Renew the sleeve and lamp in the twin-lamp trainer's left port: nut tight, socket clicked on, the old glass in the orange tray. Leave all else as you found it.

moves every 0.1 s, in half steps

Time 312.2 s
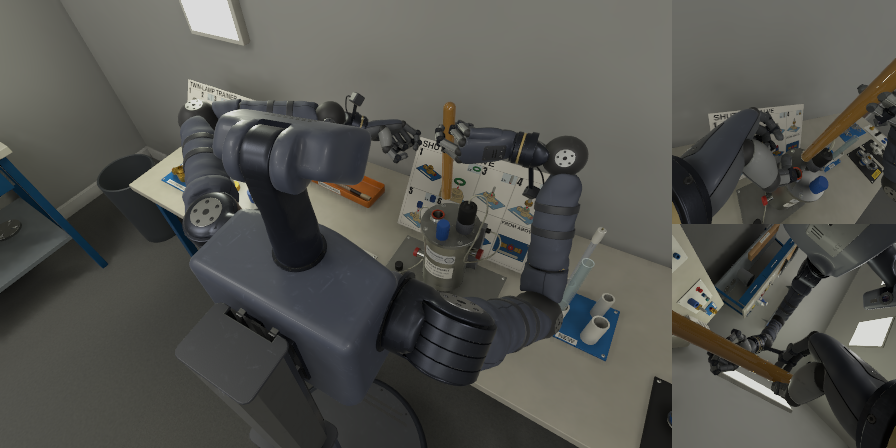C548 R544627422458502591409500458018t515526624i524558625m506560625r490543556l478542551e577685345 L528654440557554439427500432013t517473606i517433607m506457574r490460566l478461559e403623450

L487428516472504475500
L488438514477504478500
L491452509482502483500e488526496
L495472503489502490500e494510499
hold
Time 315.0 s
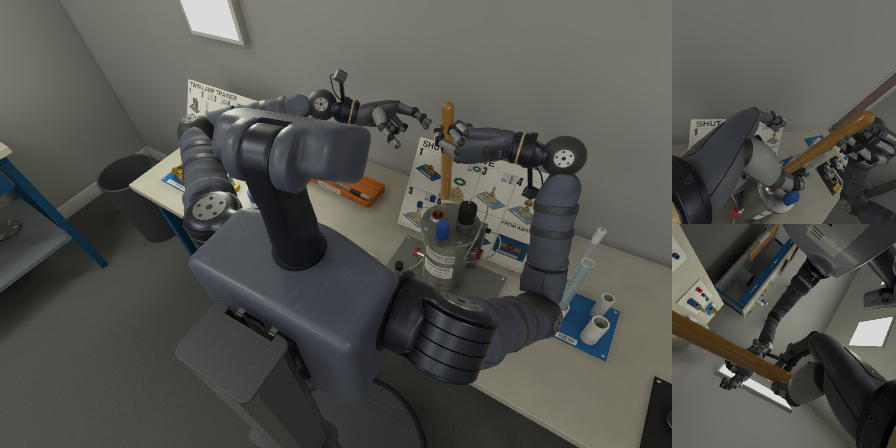C548 R543627422458502591409500458018t515526624i524558625m506560625r490543556l478542551e577685344 L527640441562534430425500434081t515499624i524403625m506404625r490460566l478461559e399631449

L518500478t500487500i500512500m500512500
L518500478t500493500i500512500m500512500
L518498478t500493500i500511500m500512500
L517500480t500494500i500505500m500505500
L517500480i500505500m500505500
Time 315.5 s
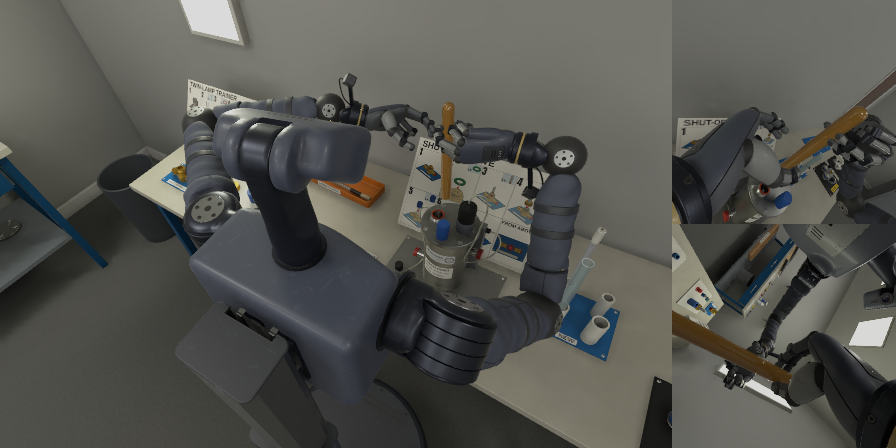C548 R543627422458502591409500458018t515526624i524558625m506560625r490543556l478542551e577685344 L532640435562534430425500434055t515488624i524418625m506418625r490460566l478461559e403627450

L517500480t500494500r500500499
L518498478t500501500i500501500m500501500r499500500
L518500478t500493499i500504499m500504499r500500499
L517500480t500501500i500501500m500501500r500499500
L513500484m500500501
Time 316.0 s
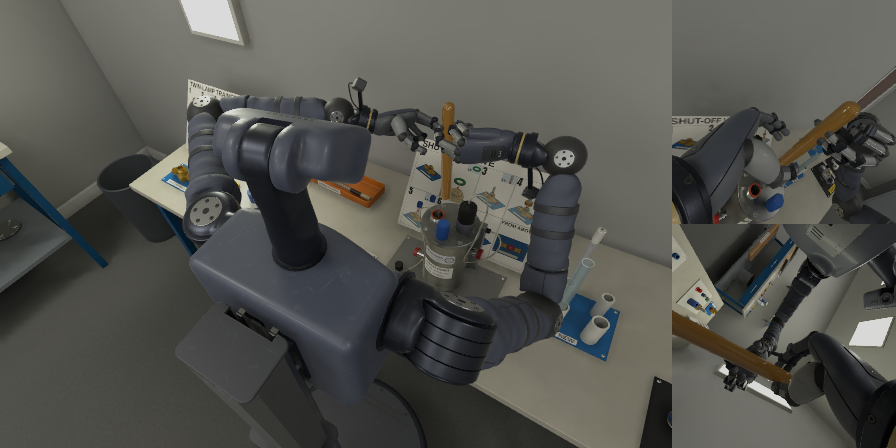C548 R543627422458502591409500458018t515526624i524558625m506560625r490543556l478542551e577685344 L537640430562534430425500434046t515483624i524422625m506422625r490460566l478461559e409622451

L507500491m500498501r500500501
Li500499500m500499500
hold
hold
hold
L514498490t500498500i500502500m500502500
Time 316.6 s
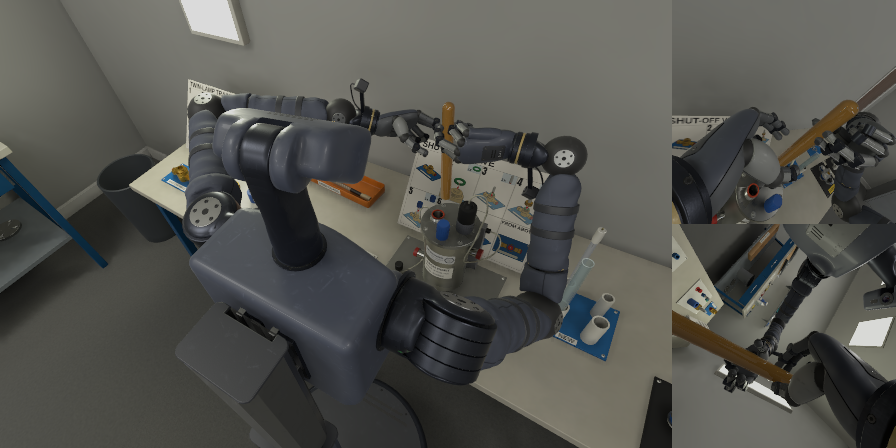C548 R543627422458502591409500458018t515526624i524558625m506560625r490543556l478542551e577685344 L538640429562534430425500434050t515485624i524421625m506421625r490460566l478461559e410620451

L527498480500498500500t500495500i500505500m500505500
L530500478
L523500481t500495500i500505500m500505500
L511500492t500496500i500505500m500505500
R498498500 Lt500496500i500505500m500505500
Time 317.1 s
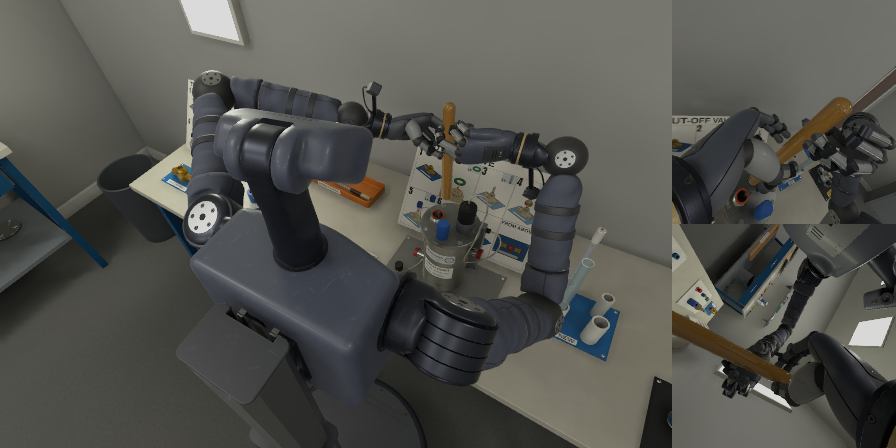C548 R544627421458502591409500458018t515526624i524558625m506560625r490543556l478542551e577685344 L544640425563535430426500433036t515479624i524428625m506428625r490460566l478461559e418607450

Lt500496500i500505500m500505500
Lt500496500i500505500m500505500
Lt500496500i500505500m500505500
Lt500496500i500505500m500505500
Lt500496500i500505500m500505500
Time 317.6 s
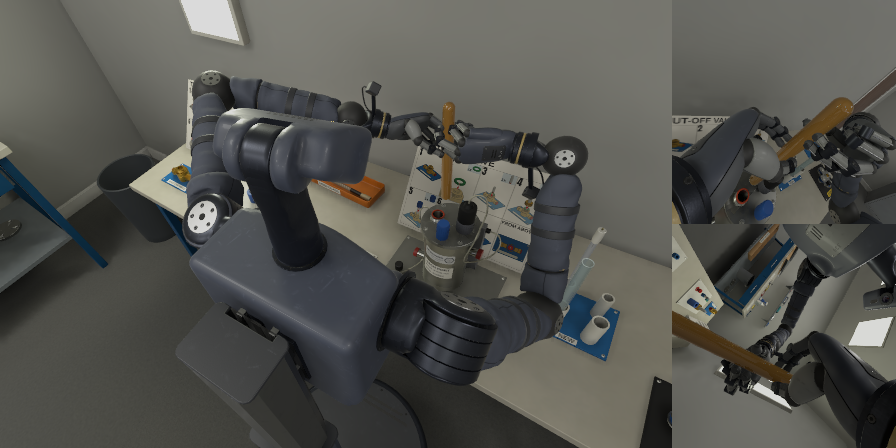C548 R544627422458502591409500458018t515526624i524558625m506560625r490543556l478542551e577685344 L544640425563534430426500433023t515474624i524435625m506436625r490460566l478461559e418607450

Lt500496500i500505500m500505500
Lt500501500i500503500m500501500
Lt501490497i499504498m500504498r500500499l500500499
Lt502479494i499509497m499508496r500500497l501500497
Lt503472490i498512495m499512494
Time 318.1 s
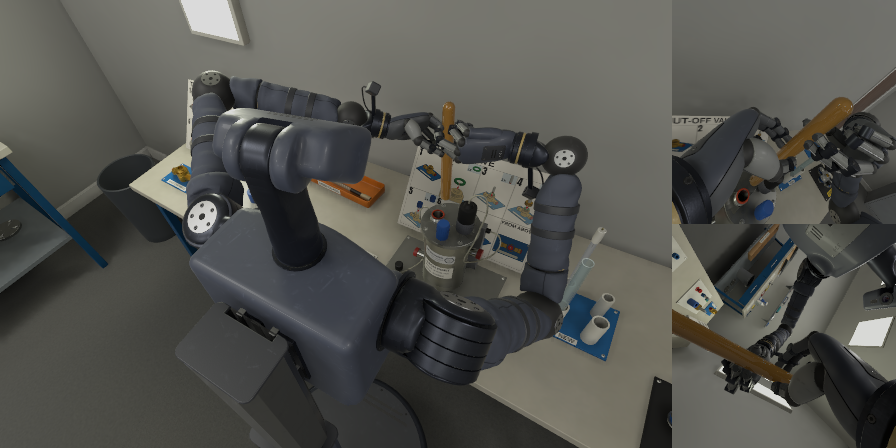C548 R543627422458502591409500458018t515526624i524558625m506560625r490543556l478542551e577685344 L544640425563534430426500433019t515471624i524438625m506438625r490460565l479461558e418607450

Rt503529490i496480491m500490495 Lr500500497
Rt501510498i499493498m500496499 Lt503474491i498514496m500513495r500500497l501499497
Rt500499500i501501500m500501500 Lm500512495r500500497
Rt501498500i502502500m500503500 Li498514495r500500497
Rt500498500i501503500m500504500 Lt503474490r500500497l500500498
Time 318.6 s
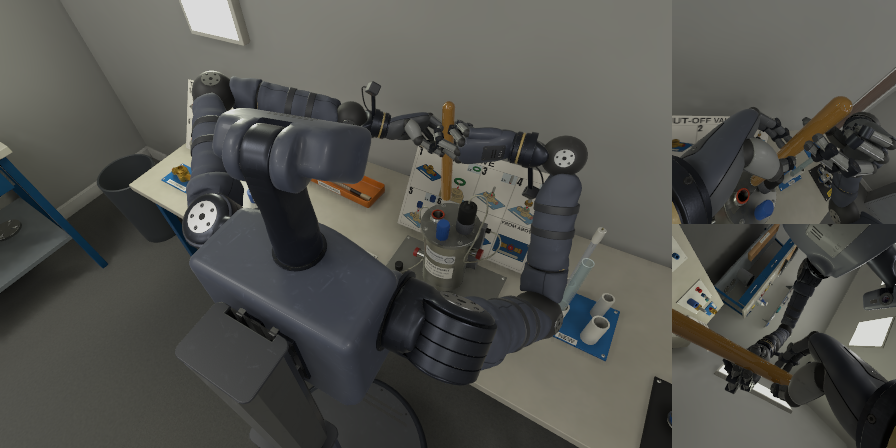C548 R543627422457502591409500457023t515523625i524561625m506562625r490543556l478542551e577685344 L544640425563534430426500433018t515471624i524438625m507438625r491460560l479460554e418607450

R500500500t500497500i500504500m500504500
Rt500491499i500515499m500512500r500499502l501498502 Lr500499497l500500498
Rt500493500i500515500m500512500r500498506l501497503
Rt500496500i500511500r500499505l500499504
Rr500499503l500499503 Lr499499499l500499499
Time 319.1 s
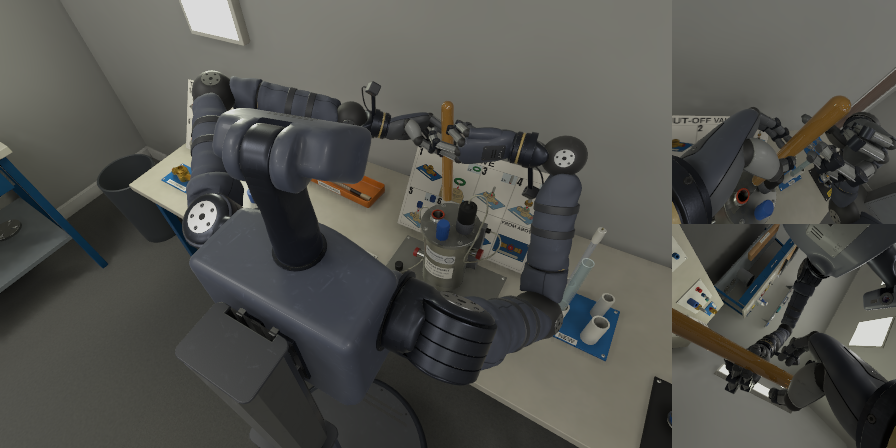C548 R543627422458502591409500458045t515516625i524576625m506576626r490541561l478540554e577685344 L544640425563534430426500433018t515471624i524438625m507438625r491459557l479460552e418607450

Rt500501500r500500502l500500502
Rr500500502l500500502
Rr500500502l501500502 Lr500499499l500499499
Rr500500502
R501500496r500500502l501500502
R509498479r500500502
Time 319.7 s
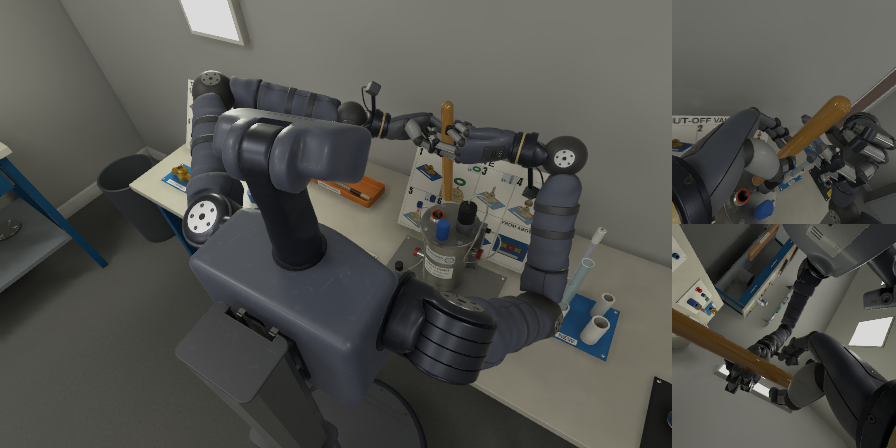C548 R543627421458502591409500458044t515517625i524576625m506576626r490541564l479539558e577685344 L544640425563534430426500433018t515471624i524438625m507438625r490458556l478458551e418607450

R521494459498500502500l500500502
R531492446493496509500r500499501
R539492447485492520500 L498498500
R540496466472488534500 L479500519504500503500e467542507
R534500487465484545500 L455502541507498507500
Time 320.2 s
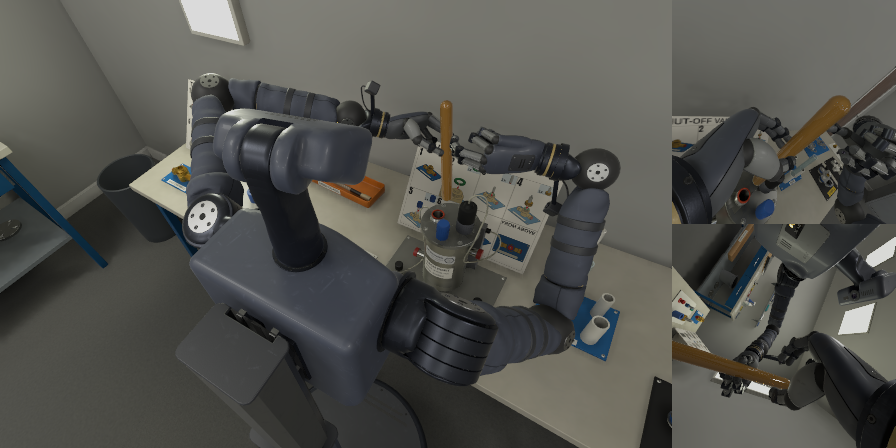C548 R552625409452506588413481454044t515517625i524576625m506576626r490540566l478539559e580686337 L542640426562536431426500433018t515471624i524438625m507438625r490458556l478458551e415611450

R530502501462480549500 L429504566511498510500
R530500501460480548500 L415506576512498512500
R533500499460482548500 L412512583516498517500
R535502495462482549500e496508489 L418518584519498519500e439518478
R537504496462482549500 L427530588521498520500e452506480
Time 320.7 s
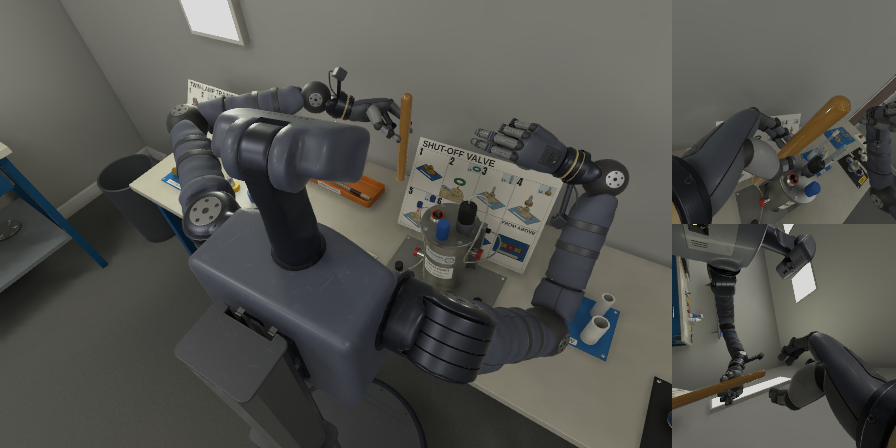C548 R560626409433510574443429458044t515517625i524576625m506576626r490540566l478539559e578688336 L520644447558553438427499431018t515471624i524438625m507438625r490458556l478458551e395624447

R535504497460482548500 L435540593523496522500
R533504499460482546500 L438548596525496524500
R533504499459484544500e486514488 L440552596526496524500
R533506497455484541500e488512486 L441552594526496524500
R533506497450482537500e499506480 L443552592526494524500
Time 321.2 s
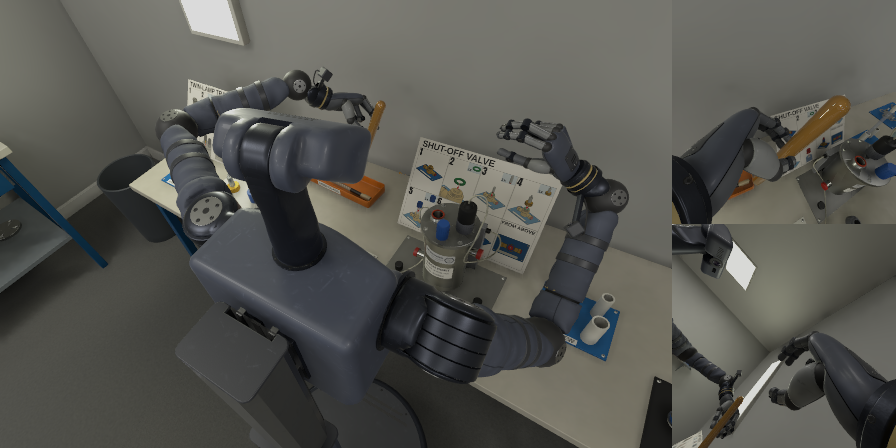C548 R569627408419505558486402487044t515517625i524576625m506576626r490540566l478539559e576691333 L502658474546577455430500429017t515471624i524438625m507438625r490458556l478458551e390625444

R533508497446482532500e507500479 L445554593526494524500
R533510497443482525500e519490473 L445552594526496524500
R533510499442482523500e532480465 L443554594526496526500
R531510499442482521500e539472460 L443554592526494524500
R531512499442480521500e540466462 L445556591526494524500
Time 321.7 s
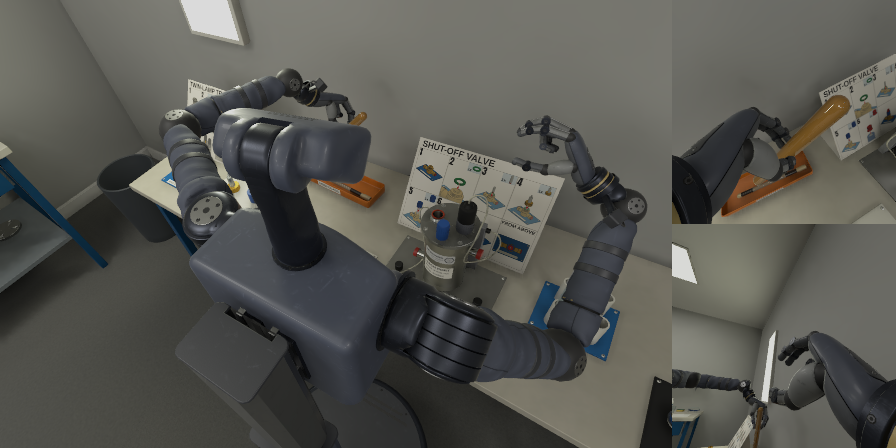C548 R578630407408509539508409540044t515517625i524576625m506576626r490540566l478539559e582688324 L485674501527594478433501426017t515471624i524438625m507438625r490458556l478458551e392626445

R531512499442480521500e532470475 L449562589528494527500
R533510499442482523500e525474486 L465578581530494529500
R533512499442482521500 L483596568532494529500
R533516495441484517500 L506610552534494530500
R537520486440490507500 L521618536534494530500t504474490r500499500
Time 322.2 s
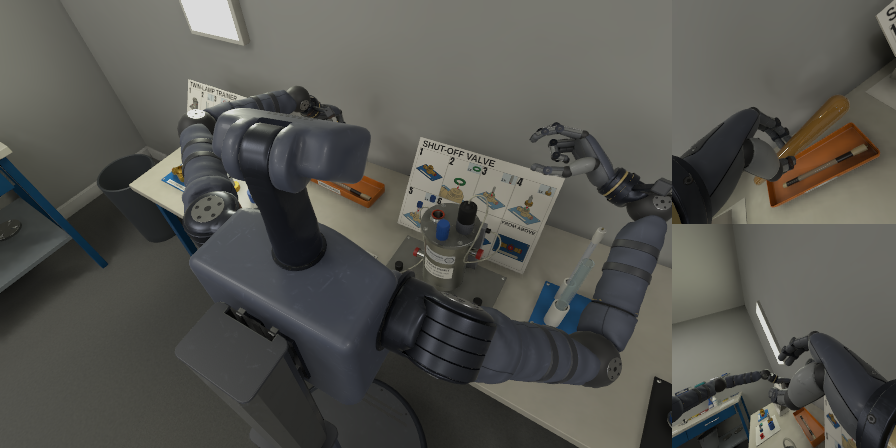C548 R586633405402507518511446584044t515517625i524576625m506576626r490540566l478539559e591678318 L476697522501600505437504423017t515471624i524438625m507438625r490458556l478458551e402630450

R541524472446502485500 L531620523532496529500
R542530462455512465500 L531620519528496525500e585552515
R537530457465516450500 L524614514522496518500e574560506
R531530456473518443500 L517604507515498510500e563564500
R529530458475518441500 L510584502509500506500
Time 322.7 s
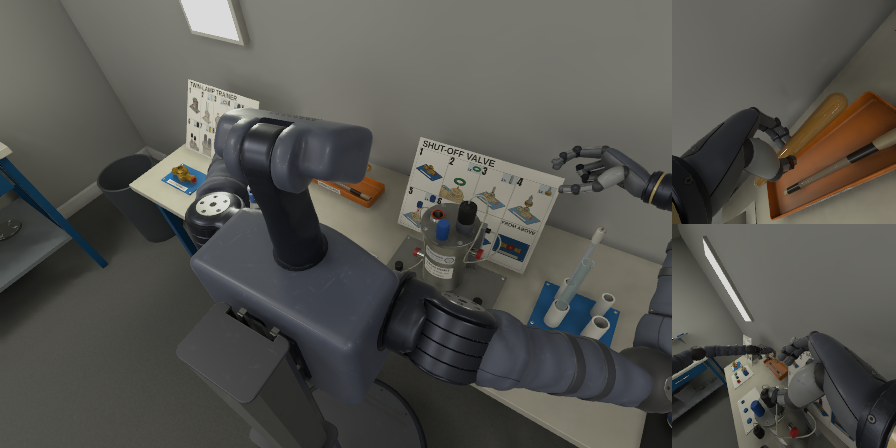C548 R598643396413545519511480597044t515517625i524576625m506576626r490540566l478539559e600662303 L481729529479594526438508422017t516471624i524438625m507438625r490457556l478458550e422644453

R529530458475518441500 L506562499
R527530458475518441500 L502532498
R527532458477518442500
R527534458477518444500
R527534460475518443500 L500500498
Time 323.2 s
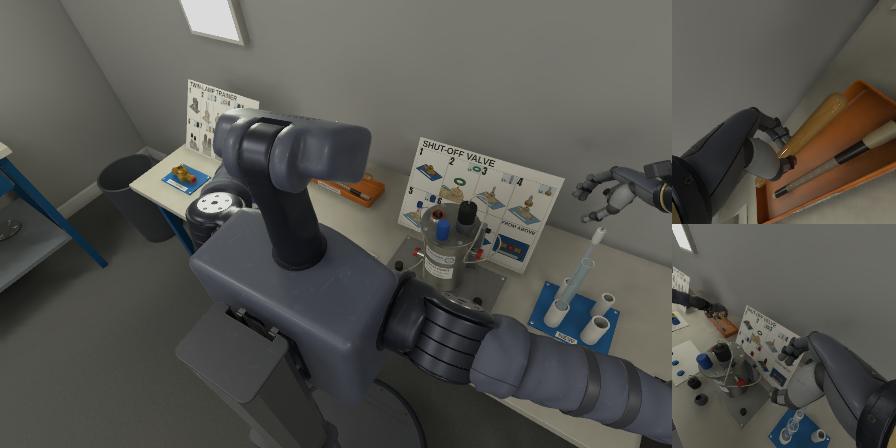C548 R607654384453587516521494598044t515517625i524576625m506576626r490540566l478539559e600647286 L482737529479594528438509422017t516471624i524438625m507438625r490457556l478458550e426650452

R526536462475518441500
R526540464477518444500
R521556469481516456500
R516570478487510470500
R508570489493504483500
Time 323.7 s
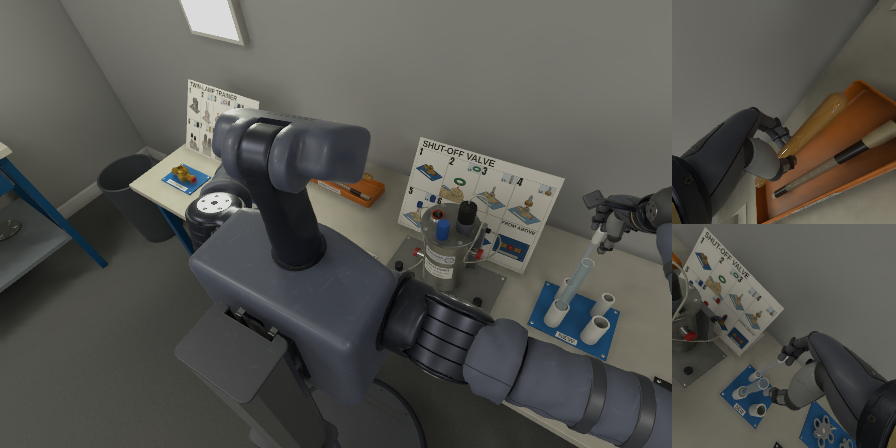C548 R615668375497600501534500594044t515517625i524576625m506576626r490540566l478539559e597635274 L482737529479594528438509422017t516471624i524438625m507438625r490457556l478458550e426650452

R503556496
R500530500
R500508500
Lt502474491
hold
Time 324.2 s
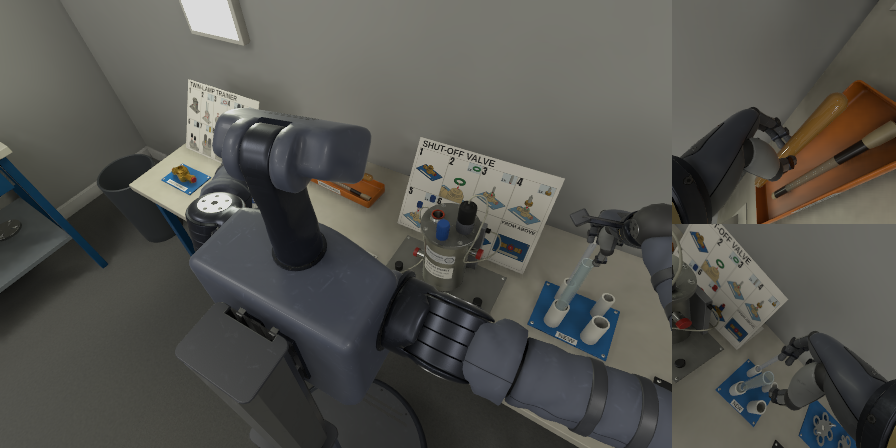C548 R616676375500600500535500594044t515517625i524576625m506576626r490540566l478539559e597634273 L482737529479594528438509422017t516471624i524438625m507438625r490457556l478458550e426650452

hold
hold
L500498500
hold
L500498500
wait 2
L510508504505496507500
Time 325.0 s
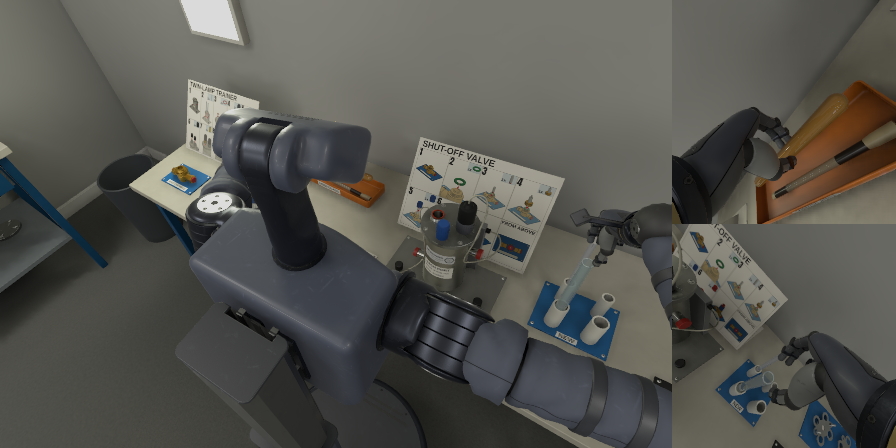C548 R616676375500600500535500594044t515517625i524576625m506576626r490540566l478539559e597634273 L482737529479594528438509422018t516471624i524438625m507439625r490457556l478458550e426650452

L519518507510494514500
L520532503510496512500
L512538502507498507500
L504542501
L500538502502500502500
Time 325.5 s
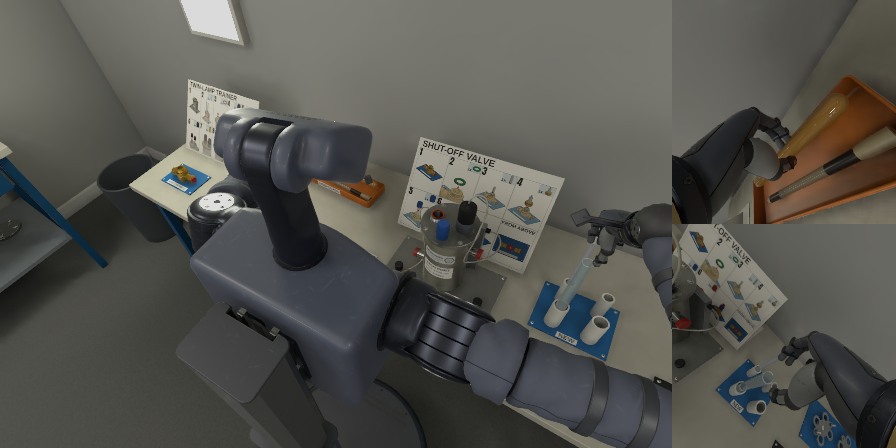C548 R616676375500600500535500594044t515517625i524576625m506576626r490540566l478539559e597634273 L485745530470590533440509421018t516471624i524438625m507439625r490457556l478458550e436658449

L498534500t501474490m499511496
L500528500
L500524498
hold
hold
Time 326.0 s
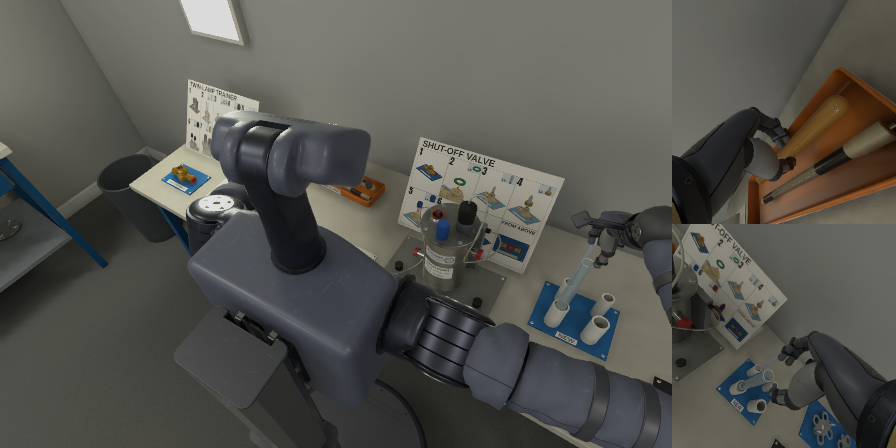C548 R615676374500600500535500594044t515517625i524576625m506576626r490540566l478539559e597634273 L485749530471589534440511421017t514472624i523439625m506439625r490457556l478458550e440662447

Li499512496m499511494
hold
Lt503475491i499511496m500510495
L498522498495500503500t501488497i499505498m500504498
Lt500499500i500499500m500499501
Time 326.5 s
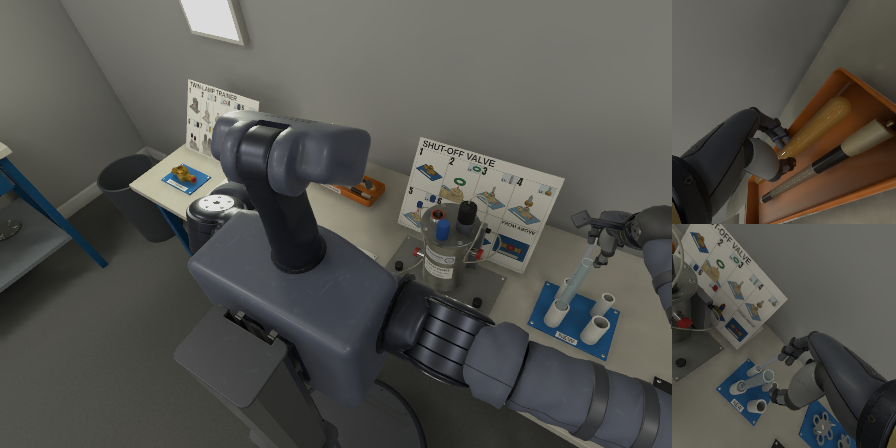C548 R615676374500600500535500594044t515517625i524576625m506576626r490540566l478539559e597634273 L485749530471589534440511421018t514473624i523440625m506440625r490457556l478458550e439662447

Lt500501500i500497500m500498501
L496522497t500502499i501496500m500496500
Lt501502499i501494500m500495500
Lt501503499i501490501m500493500r500502502l500501501
Lt501501500i502488502r500502506l500502505
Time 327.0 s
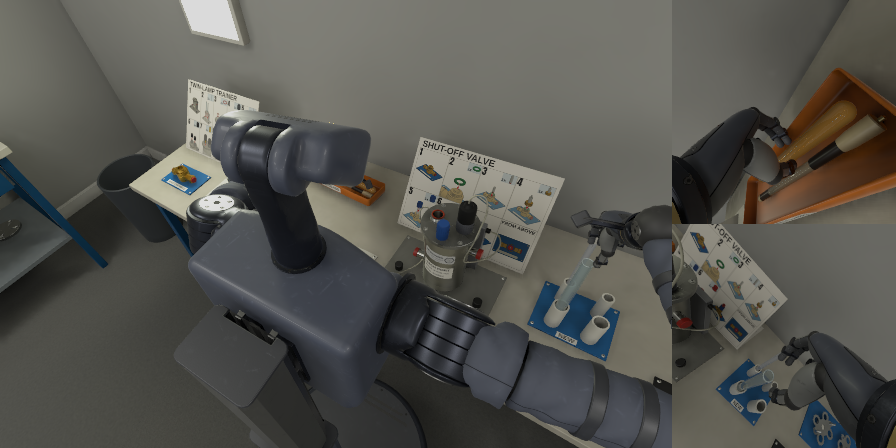C548 R615676374500600500535500594044t515517625i524576625m506576626r490540566l478539559e597634273 L485749530471589534440511421025t514477624i522439623m506435625r490458556l478458551e440663447

Li502486503m501494501r500500505l500502504
Lt501499500i503488502r500501503l501501506
L496518497t501499501i503490502m500499500r500500502
L498498498r499500503l501500504
L498470500i503491501r499499503l500500502e479462517
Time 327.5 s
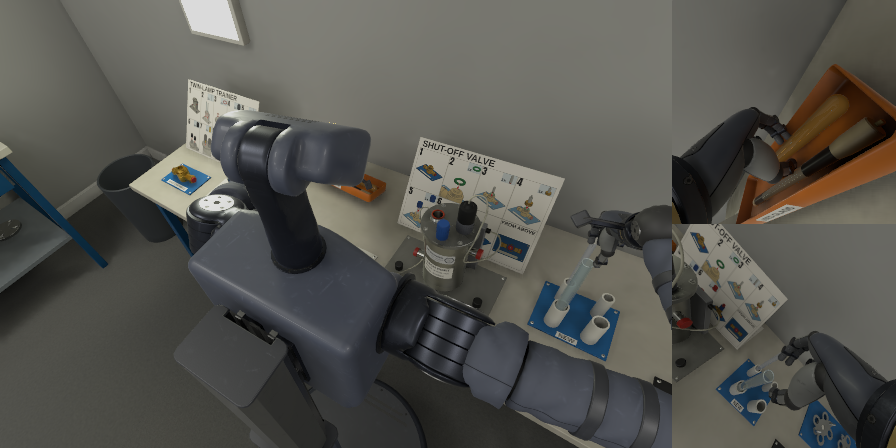C548 R615676374500600500535500594044t515517625i524576625m506576626r490540566l478539559e597634273 L485749530471589534440510421032t515476625i524428626m506430625r490459563l479461558e438662448

L500430498r500500502
L498400489496502499500i501497500r500500502l500500501
L493388470491506494500i499505500
L487390453483508489500i498508499r500501501e413412513
L483394441480510487500r500501501e407414501
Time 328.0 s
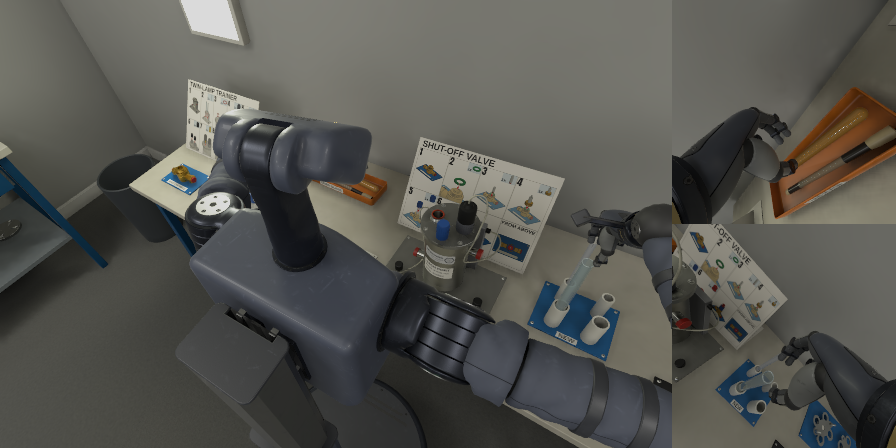C548 R616676374500600500535500594044t515517625i524576625m506576626r490540566l478539559e597634273 L484724524475592529437507423033t515476625i525426626m506430625r490459566l478461560e421642453

L482398436478512486500
L484398435478514486500
L484396433476514486500
L485396431476514486500
L487398431476514484500e432464471
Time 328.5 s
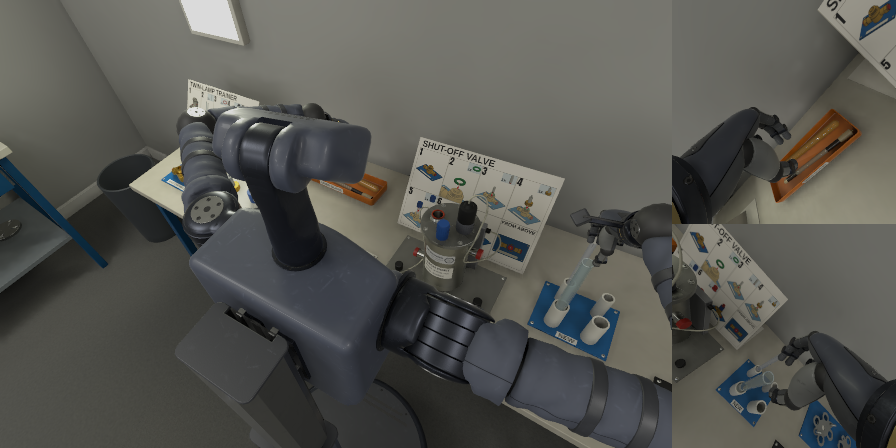C548 R616676375500600500535500594044t515517625i524576625m506576626r490540566l478539559e597634273 L480696506490599512428502430032t515476625i524430625m506430625r490460566l479461560e398627448

L502410425477512482500e449472476
L521422416475508482500e463478480
L543446410475504482500e487486492
L563470409475500480500e504492501
L575486409475498480500
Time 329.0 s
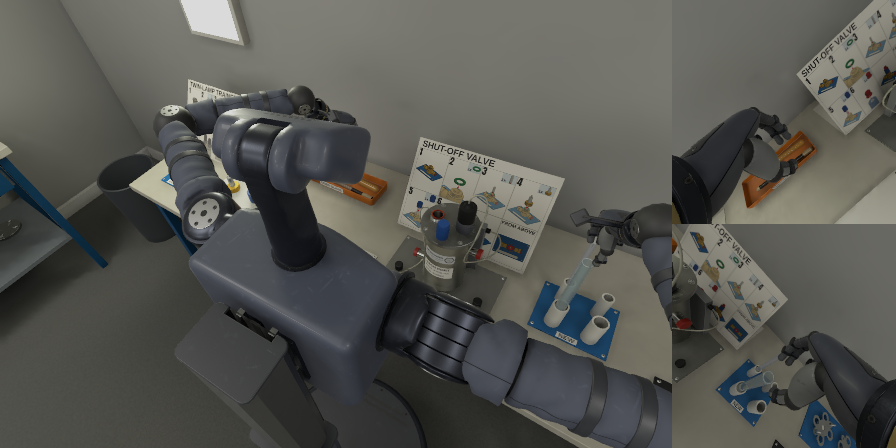C548 R615676375500600500535500594044t515517625i524576625m506576626r490540566l478539559e597634273 L489679483509599491425501434032t515476625i524430625m506430625r490460566l479461560e391621445

L579494411477496480500
L579498411477496480500
L577498411477496480500
L577496413479496480500e540502516
L579498413479496480500e546504517
